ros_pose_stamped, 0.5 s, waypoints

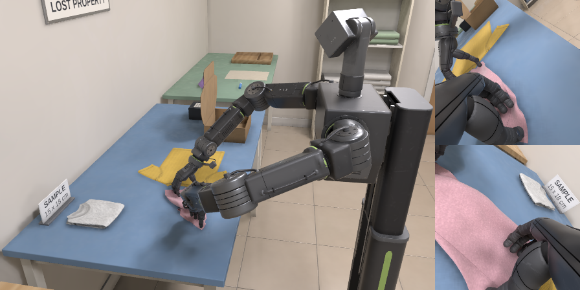R 603 -152 12, 2 1 -100, 79 62 2, 58, tips 13 0 103, 18 71 105, 4 70 105, -11 71 102, -23 71 92. L 499 30 15, 0 -3 -100, -16 99 -3, 29, tips 12 -19 104, 17 -60 105, 3 -60 106, -11 -60 102, -23 -62 92. Base. Camera 247 1091 821, 16 -89 -42, -99 -17 -1
right_pose: {position: {x: 0.6029, y: -0.1519, z: 0.0122}, orientation: {x: 0.438, y: 0.899, z: 0.009, w: 0.006}}
right_gripper: {position: 0.0581}
right_thumb: {thumb_x: 0.0127, thumb_y: -0.0002, thumb_z: 0.1029}
right_index: {index_x: 0.0179, index_y: 0.0707, index_z: 0.1054}
right_middle: {middle_x: 0.0035, middle_y: 0.0703, middle_z: 0.1050}
right_ring: {ring_x: -0.0107, ring_y: 0.0706, ring_z: 0.1025}
right_little: {little_x: -0.0225, little_y: 0.0708, little_z: 0.0921}
left_pose: {position: {x: 0.4986, y: 0.0302, z: 0.0145}, orientation: {x: -0.082, y: 0.997, z: -0.014, w: 0.001}}
left_gripper: {position: 0.0286}
left_thumb: {thumb_x: 0.0125, thumb_y: -0.0187, thumb_z: 0.1044}
left_index: {index_x: 0.0174, index_y: -0.0596, index_z: 0.1048}
left_middle: {middle_x: 0.0033, middle_y: -0.0602, middle_z: 0.1057}
left_ring: {ring_x: -0.0108, ring_y: -0.0597, ring_z: 0.1021}
left_little: {little_x: -0.0233, little_y: -0.0619, little_z: 0.0920}
base: {forward: 0.0000, left: 0.0000, turn_left: 0.000}

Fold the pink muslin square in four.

right_pose: {position: {x: 0.6087, y: -0.1467, z: 0.0104}, orientation: {x: 0.438, y: 0.899, z: 0.010, w: 0.007}}
right_gripper: {position: 0.0176}
right_thumb: {thumb_x: 0.0136, thumb_y: 0.0294, thumb_z: 0.1014}
right_index: {index_x: 0.0169, index_y: 0.0560, index_z: 0.1034}
right_middle: {middle_x: 0.0035, middle_y: 0.0617, middle_z: 0.1039}
right_ring: {ring_x: -0.0107, ring_y: 0.0636, ring_z: 0.1025}
right_little: {little_x: -0.0235, little_y: 0.0651, little_z: 0.0921}
left_gripper: {position: 0.0282}
left_thumb: {thumb_x: 0.0121, thumb_y: -0.0192, thumb_z: 0.1044}
left_middle: {middle_x: 0.0033, middle_y: -0.0601, middle_z: 0.1058}
left_ring: {ring_x: -0.0108, ring_y: -0.0596, ring_z: 0.1020}
left_little: {little_x: -0.0233, little_y: -0.0620, little_z: 0.0920}
base: {forward: 0.0000, left: 0.0001, turn_left: 0.000}
